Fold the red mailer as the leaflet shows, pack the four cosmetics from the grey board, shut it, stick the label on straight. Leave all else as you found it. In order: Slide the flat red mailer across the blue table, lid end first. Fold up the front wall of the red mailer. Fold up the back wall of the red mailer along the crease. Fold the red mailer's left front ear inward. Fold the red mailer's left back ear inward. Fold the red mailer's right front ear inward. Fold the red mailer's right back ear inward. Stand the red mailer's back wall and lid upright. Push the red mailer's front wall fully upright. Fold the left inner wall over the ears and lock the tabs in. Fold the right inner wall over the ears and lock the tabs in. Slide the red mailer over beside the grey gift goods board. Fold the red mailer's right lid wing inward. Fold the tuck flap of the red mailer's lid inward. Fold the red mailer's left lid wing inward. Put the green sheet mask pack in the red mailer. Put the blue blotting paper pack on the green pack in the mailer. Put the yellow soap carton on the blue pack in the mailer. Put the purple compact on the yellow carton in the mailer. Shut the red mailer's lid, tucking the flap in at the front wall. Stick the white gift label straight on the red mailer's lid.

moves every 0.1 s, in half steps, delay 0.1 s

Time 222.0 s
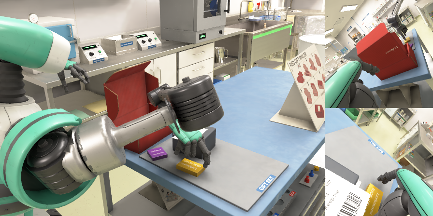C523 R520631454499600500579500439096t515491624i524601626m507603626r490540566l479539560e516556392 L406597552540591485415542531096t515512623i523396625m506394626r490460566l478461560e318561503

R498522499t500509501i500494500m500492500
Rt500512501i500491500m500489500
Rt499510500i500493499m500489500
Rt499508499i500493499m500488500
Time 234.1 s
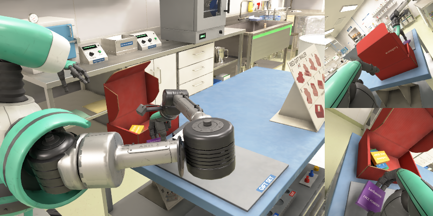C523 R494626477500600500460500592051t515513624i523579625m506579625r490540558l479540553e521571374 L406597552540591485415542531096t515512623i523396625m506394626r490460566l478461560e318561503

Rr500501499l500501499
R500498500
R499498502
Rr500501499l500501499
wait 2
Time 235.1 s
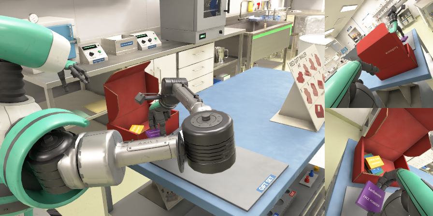C523 R494617478500600500461500592051t515513624i523579625m506579625r490542556l478542551e520568374 L407597552540591485415542531096t515512623i523396625m506394626r490460566l478461560e318561503

R468472560499554502500
R455496578499566502500
R444510587500558500500
R438514586501542498500e465470609
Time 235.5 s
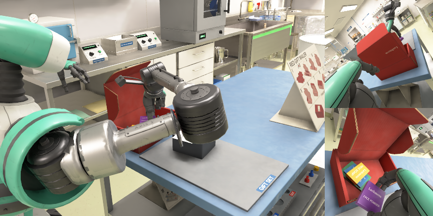C523 R486610491499600499501501600051t515513624i523579625m506579625r490542556l478542551e518559385 L406597552540591485415542531096t515512623i523396625m506394626r490460566l478461560e318561503

R437522579501522498500e462484601
R440530567e465498585
R460552543502502501500e478516556
R481564522e493524530
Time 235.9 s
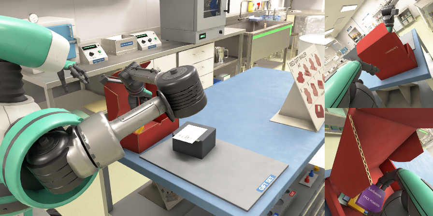C523 R473616507500600499515501599051t515513624i523579625m506579625r490542556l478542551e510555407 L406597552540591485415542531096t515512623i523396625m506394626r490460566l478461560e318561503

R495560506
R500544500
R499522497
R498508499
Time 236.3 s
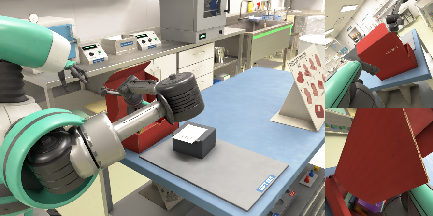C523 R472627509500600500516500599051t515513624i523579625m506579625r490542556l478542551e509560412 L406597552540591485415542531096t515512623i523396625m506394626r490460566l478461560e318561503

hold
hold
Rt500511499i500495500m500494499r500501500
Rt500504500i500498500m500498500
Rt500499500i500501500m500501500r500499500
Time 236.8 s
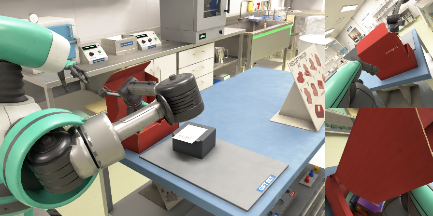C523 R472628509500600500516500599051t515513624i523579625m506579625r490542556l478542551e509560412 L406597552540591485415542531096t515512623i523396625m506394626r490460566l478461560e318561503

Rt500499500i500501500m500501500r500499500
Rt500498500i500502500m500502500
Rt500498500i500503500m500502500
Rt500495500i500505500m500506500r500500501l500500501
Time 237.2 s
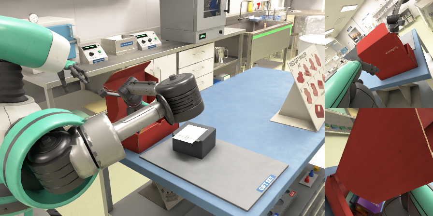C523 R472628509500600500516500599055t515511625i524581625m506581626r490542556l478542551e509560412 L406597552540591485415542531096t515512623i523396625m506394626r490460566l478461560e318561503

Rt500496500i500505500r500499502l500498504
Rr500499506l500499503
Rr500499505l501498505
R501494498l500499502
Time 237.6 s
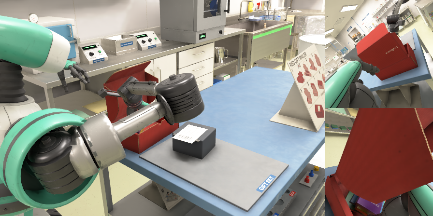C523 R472627509500600500516500599064t515507625i524586626m506586626r491541558l478540553e509560412 L406597552540591485415542531096t515512623i523396625m506394626r490460566l478461560e318561503

R504462495r500500502l500500502
R510426489t500501500r500500502l500500502e501466478
R529424465e513466453
R547442442t500498500i500503500m500503500r500500502e525478428 Le499506502
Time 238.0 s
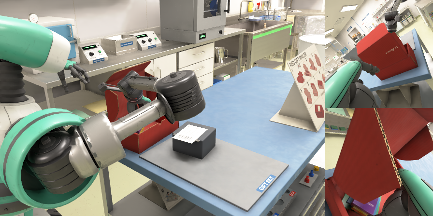C523 R473620508500600500516500599065t515506625i524587625m506587626r491540563l478540556e509557409 L406597552540591485415542531096t515512623i523396625m506394626r490460566l478461560e318561503

R540456424501504498500r500500502l500500502
R517462415503510499500
R479456413508516497500r500500502
R440456411511522496500l501499501e494462446
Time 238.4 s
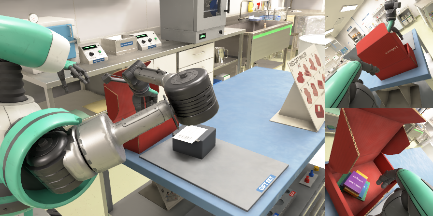C523 R480609493500600502519498598069t515505625i524589626m506589626r491540565l478540559e514553392 L407597552540591485415542531096t515512623i523396625m506394626r490460566l478461560e318562503

R420456410511526496500e483452466
R415456412511528496500e478450481
R415456412511528496500e470444493
R417456418509526495500e463438505
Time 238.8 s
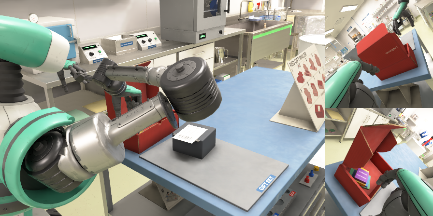C523 R468601477504599510534490593070t515504625i524589626m506589626r491540566l479539560e512544383 L406597551540591485415542531096t515512623i523396625m506394626r490460566l478461560e318562504

R446472446506518496500e470456508
R476490480e488482508
Re496494505
R502500501
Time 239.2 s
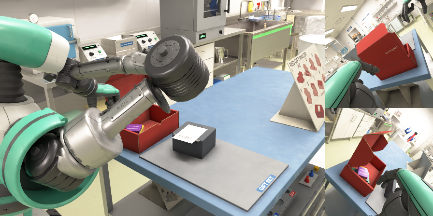C523 R454593463509598516548482586070t515504625i524589625m506589626r491540566l479539560e507535384 L406597551540591485415542531096t515512623i523396625m506394626r490460566l478461560e318562503

hold
hold
hold
hold
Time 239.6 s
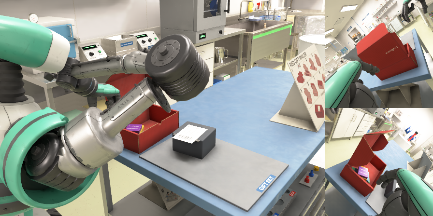C523 R454593463508598515548483586070t515504625i524589625m506589626r491540566l479539560e507535384 L406597552540591485415542531096t515512623i523396625m506394626r490460566l478461560e318562503

hold
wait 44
R499478502504498491500e522536528 L498496499
R500500500500500500500e500500500 L500500500
hold
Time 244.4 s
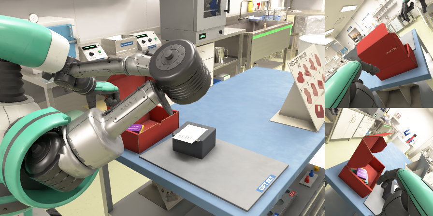C523 R454591463511598517546480586070t515504625i524589625m506589626r491540566l479539560e508538386 L406597552540591486415542531096t515512623i523396625m506394626r490460566l478461560e318562503

hold
hold
hold
hold
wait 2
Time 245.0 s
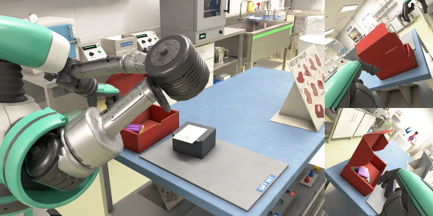C523 R454593463508599515548483586070t515504625i524589625m506589626r491540566l479539560e506535384 L406597552540591485415542531096t515512623i523396625m506394626r490460566l478461560e318562504

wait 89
Re507512508
Re516524514
Re517530516
R500480520502500496500e507522532 L513506491496506494500t500495502i501503501m500504500
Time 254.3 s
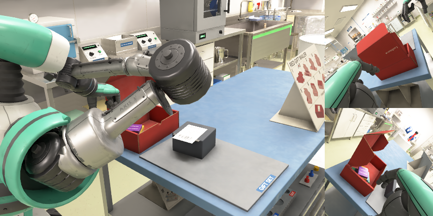C523 R454593463508599515548483586070t515504625i524589625m506589626r491540566l479539560e508538385 L406597552540591485415542531096t515512623i523396625m506394626r490460566l478461560e318562504

R495444555503502488500e485492552 L534518474491516487500e510554522
R485422579505502480500e456462566 L552528464487522481500
R474422585507502475500e437450570 L558534461484526477500t500494502i500499500m500499500r500500499l500500499
R468430582510504469500e427450572 L559532459484526477500t500489502i500501500m500501500r500500498l500500498
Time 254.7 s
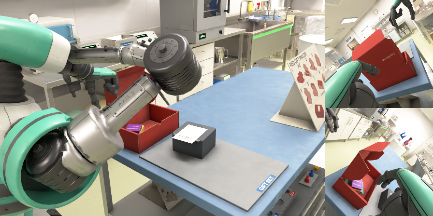C523 R453581475519597517547476585070t515504625i524589625m506589626r491540566l479539560e505537395 L415601545546585474424553537094t515508624i524399626m506398626r490460566l478461560e320571507

R465438576511504466500e425466577 L558530456484526477500t500501500i500499500m500500499r500500499l501500500
R471454572511504466500e424472564 L560530457484526477500t500495501i500502501m500505500r500500499l501500499e551594524
R486476568511504466500e432476548 L561530460484526477500t500506499i500500499m500501500r500500501l500500501e560604517
R504500563511502467500e447488537 L561532460484524477500e569606508
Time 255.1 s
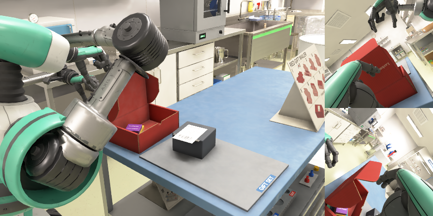C523 R447569492542588523541459581070t515504625i524589625m506589626r491540566l479539560e489528410 L428607536553572455443569544088t515503626i524399626m506400625r490460565l479461559e329590514

R520520558511502472500e465500532 L559532459486524478500e578602499
R521524541507502479500 L546526466488520483500e566576495
R511514518504500491500 L524510482e535534496
Ll501500500e507508499
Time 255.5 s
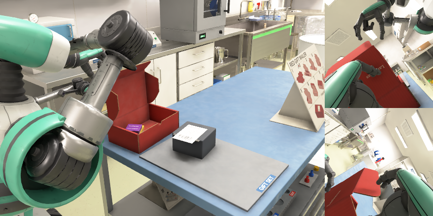C523 R451572503558577526534448578070t515504625i524589625m506589626r491540566l479539560e480527418 L439613528554559440460581544090t515507625i524404627m506399626r490460566l478461560e344610515

R499498497
L498500499
Li500495498
hold
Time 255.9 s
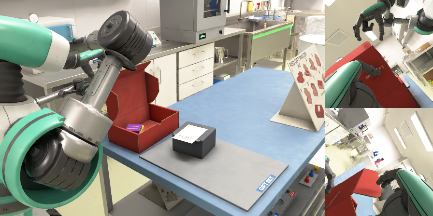C523 R451572503558577527534447578070t515504625i524589625m506589626r491540566l479539560e480527418 L438612528554559440460580544090t515507625i524404627m506399626r490460566l479461560e345611514

R502502501 L501500503
hold
hold
hold
R515512487 L513510491500490500500e492512490
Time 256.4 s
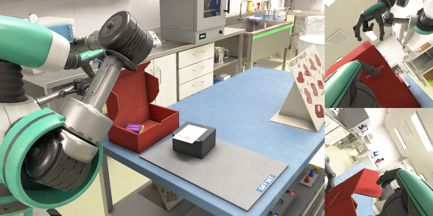C523 R451572503558577528534447578070t515504625i524589625m506589626r491540566l479539560e480527418 L439613528554559440460580544091t515507625i523403627m506399626r490460566l479461560e345611514

R531524475499500502500 L523520484498482499500t500495501m500502500l500500499e483524479
R541526468497500505500 L524516482499484497500t500499500m500501500l500500499e490526480
R542522467495498511500 L520506485t500498501i500495499m500501500e501522487
R544522467495498515500 L517500488t500492501i500499500m500505500r500500498l500500499e508518493
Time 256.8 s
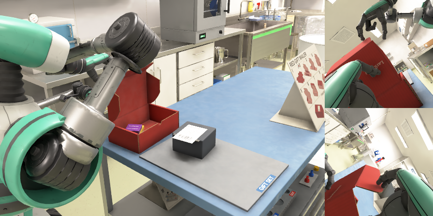C523 R457576499556578527534448578070t515504625i524589625m506590625r491540566l479539560e485528414 L442615526559559445457581540087t515504625i523403627m506400626r490460566l479461559e343615511

R544522467494498517500 L517500488t500502500i500498499m500499500r500500501l500500501e511516494
R546524468494498517500 L517500486t500497501i500499500m500502500r500500499l501500500
R546530468493498519500m500499500 L518498484t500506499i500499499m500497500r500500501l500500501
R544536467494498522500 L521500483t500503499i501495498
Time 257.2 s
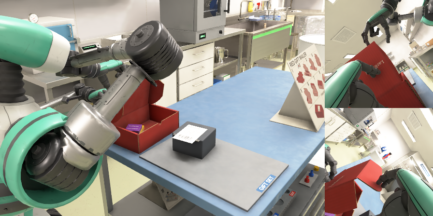C523 R466582492546585525538456581070t515504625i524589625m507590625r491540566l479539560e497532405 L446616523560558445457581540086t515504625i523403627m506401626r490460566l479461559e345619510

R544538467495498524500e548534443 L524500482i501496499
R542544471495498526500i500499500e544536443 L526500481i501495498
R537548473496498527500 L527498479
R532550478497498525500i500498500 L525500479i500499499m500498500
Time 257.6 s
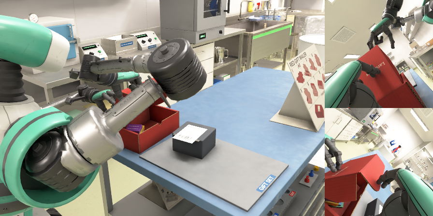C523 R474590485530593523544466583070t515504625i523590625m507589625r491540566l479539560e508540393 L451615520560558445457581540090t515506625i524400626m506401625r490460566l478461560e348620510

R525546483500496524500 L524500482i500499499
R515540491501496522500i501498500 L520500485501500503500i500498499m501497500
R508534497504496520500 L515502487503500503500m500496500
R502528501506494516500 L511502490503500503500i500496498
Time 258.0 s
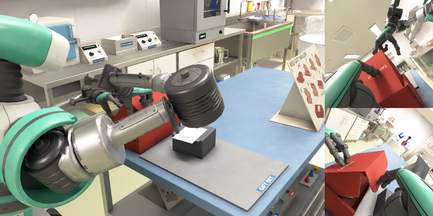C523 R479600481512597523548474584070t515504625i522589625m507589625r491540566l479539560e515550383 L456615516560559445457581540089t515507624i523404627m506401625r490460566l478461560e350621510

R497522503507494514500i502499500 L508502493503500503500i500494498m500498500
R494520504507496514500 L507502494505500504500t500498500i500492498m500502500
R493518506507496514500i503499501e505514489 L504502495505500504500t500492502i500495499m500505501r500500499l501500499
R495518506508494512500i503500501 L504502495504500506500t500487502i500499500m500508501r500500497l501500497
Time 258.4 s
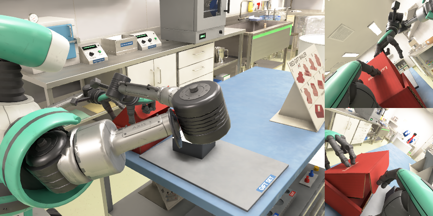C523 R478606482500596527548476584069t515504625i522589625m507589625r491540566l479539560e518556379 L457616515559561447455579541090t515506625i523403627m506399625r490460566l478461560e351621510

R495518506508494512500 L503504497506500507500m500507501
R496518505508496512500 L503506497507500508500t500491501i500504501m500507501r500500497
R496520505507496510500i503501500 L504506495507500508500t500498500i500501500m500505500r500500497l501500497
R496520505507496510500 L504506495507500510500t500501499i500498499m500504500
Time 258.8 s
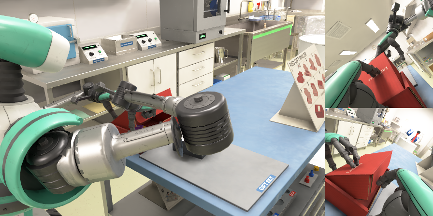C523 R477610483490594532548476584069t515504625i523588626m507589625r491540566l479539560e519560376 L458616514557565449452576544080t515497626i523402627m506401625r490460563l479461557e351620511

R497518503505496509500 L503506497507500510500i500498499r500499498l500499498
R499512502504496506500i502501499 Lt500499500i500499500m500504500
L501504498t500498500i500501500m500506500r500499499
Lr500499498l500499499
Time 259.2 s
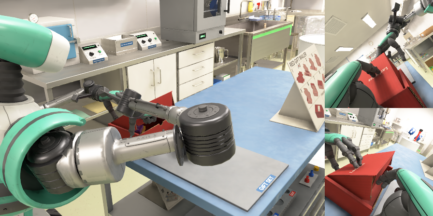C523 R477613483484592536548476584070t515504625i524589626m507589625r491540566l479539560e520564374 L459616514554569452449572546082t515498625i523401626m507402625r490460560l479460554e351618512

Lt499500500i500501500m500504501
Lt500501500i500499500r500499500
Lt500502500l501500501
R500504500500500500500 L503506497505502504500t500502499m500502500r500500502l500500502
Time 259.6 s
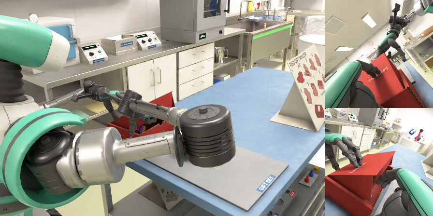C523 R477613483483592536548476584070t515504625i524589625m507589625r491540566l479539560e520565374 L459616514554569452449572546081t515499625i523401626m507403625r490458559l479459553e351618512

R503510495502502501500 L509506495507504508500t500504499i500500499m499500500r500502503l500500503
R505512494502504501500i501500501 L511508494508506510500t500505499m500498500r500502504l500500503
R505512494501504503500 L512508492508504510500i500501499l501502503
R505514494 L510508492508504510500l500502503
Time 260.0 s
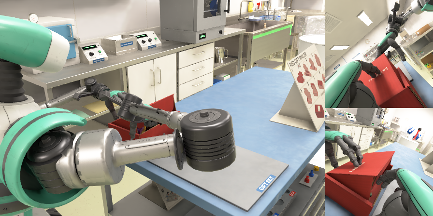C523 R477616482483592537550476583070t515504625i524589625m507589625r491540566l479539560e520566373 L460617513550573453447569550084t515502625i523402626m507404624r491460562l479459556e353617514

R505516494 L508506493508502510500r500500502
R506516496i501502500 L507506494510502511500m499498501
R506516496 L504506495510502511500
R513508491 L504508495508500510500r499499501
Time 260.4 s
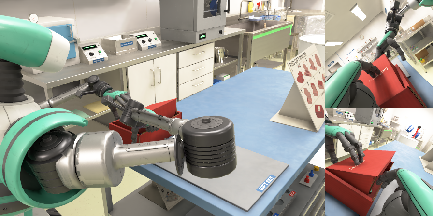C523 R479620481483591537551476583069t515504625i524588626m507589625r491540566l479539560e520569371 L461618512544579457444561556087t515504624i523402625m506402625r491460565l478461559e355615515

R524496482i501502499e495496467 L504508495509500509500t500499500i501501500m500501501
R531476475e491488452 L503506495510500511500t500495501i500503501m500503501
R538460471e488488444 L502508496512500512500t500491502i500505501m500506501r500500497l501499498
R543446469500502496500i499500500e486488440 L502506496512500512500t500499500i500501500m501502500r501500500l501500500e506482511
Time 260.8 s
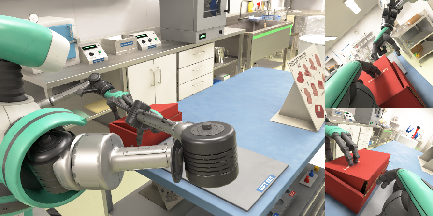C523 R484617476483591537551476583070t515504625i525590625m507589625r491540566l479539560e519569364 L462619512538584463440554559084t515502625i524404626m506402625r490460566l478461559e356613516

R549438470500506491500t500501500i499497500m500498500e485488447 L503508497511500514500t500503499r500500501
R558442485498514475500t500506500i499491501m500493500e490480478 L503504497512500512500t500501500
R565464503498522457500t500511500i500487500m500488500e502478521 L502510496512500512500t500493500i500503500m500505500r500500499l500500499
R570480521497528444500t500511500i500488500m500488500e510476555 L501510498512500512500t500490501i500505500r500500497
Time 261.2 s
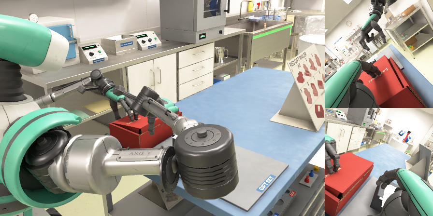C523 R496606472498593538553469579063t515507625i524585626m506585626r491540566l479539560e517566354 L462620511531590470435543563083t515502625i524405625m506403625r490460566l479461559e358610518

R574486530496534437500t500510500i500490500m500489500e513472577 L502506501512500512500t500491501i500505501m500506501l500500498
R573488532498536433500t500508500i500495500m500494500e508472596 L500504500510500511500t500496500m500505500r500500497l500499498
R573490532498534433500t500502500i500497500 L501504498510500511500t500497500i500503500m500505500
R575492533498534433500t500503500 L497484503503502503500t500501500i500499500m500501500r500499499
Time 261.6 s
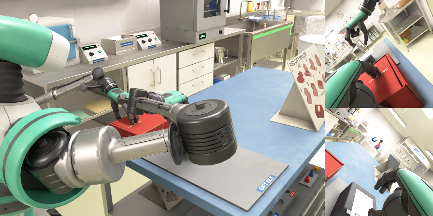C523 R514603477547583530551446567039t515519625i524573625m506573626r491540566l479539560e518560369 L462622512523595478432532566074t516496625i524408626m506405625r490460563l479461557e359608520

R573494532497534435500t500502499i500497499m500498499r500500499 L489462510493502492500t500509500i500494500m500495501r500500502l500500501
R548498524499524453500t500501500i500499500m500499500r499500500 L480440524492498490500t500516498i500486499m500487500l501501503
Rt500501500 L472432536495494496500t500515497i500490499m500488500
Rm500501500 L476452557499486502500i500493498r500500502l500500502
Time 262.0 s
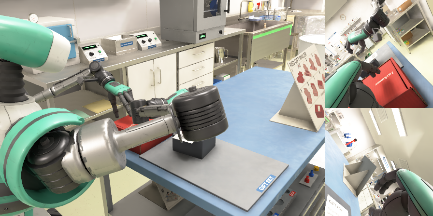C523 R528601483579559517539430559036t515521624i524572625m506572625r490540566l479539560e518560387 L459613515526593475433536565093t515506625i524398625m506399626r490460564l479461558e358606521

R499498497 L486484577503474503500m500497500r500500502l500500501
L494510594502466505500t500501500
L498522600502464505500e488486503
Re498492504 L499526603504462506500
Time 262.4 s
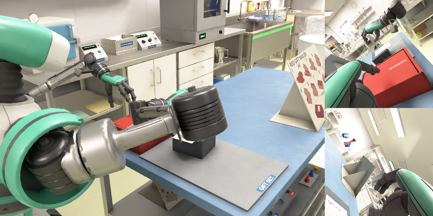C523 R528600482580558517539429559036t515521625i524572625m506572625r490540566l479539560e517560388 L456610533528594481420534550096t515513623i524398626m507394626r490460566l479461560e356603521

L499526603506460507500
L498524600504462506500
L499524597505464504500
L500518566505474504500
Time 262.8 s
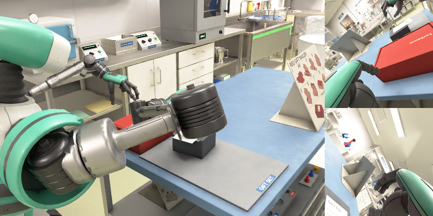C523 R528600482580558517539429559036t515521625i524572625m506573625r490540566l479539560e517559389 L456616555528596491408529526096t515512623i524398626m507394626r490460566l479461560e356601522

L501506527
hold
hold
hold
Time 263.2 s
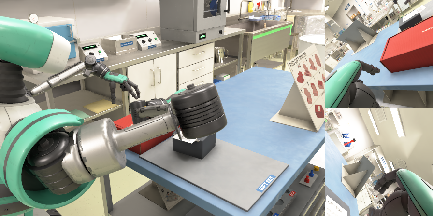C523 R528600482580558517539429559036t515521625i524572625m506572625r490540566l479539560e517559389 L456617561527596494406527519096t515512623i524398626m507394626r490460566l479461560e358600523

hold
Lt502499500i500494498
Lt527482502i501486494m500494499r500501503
Lt554452492i502477489m499483496r499495528l500502509
Lt557424473i503467478m498467488r494459553l494485536
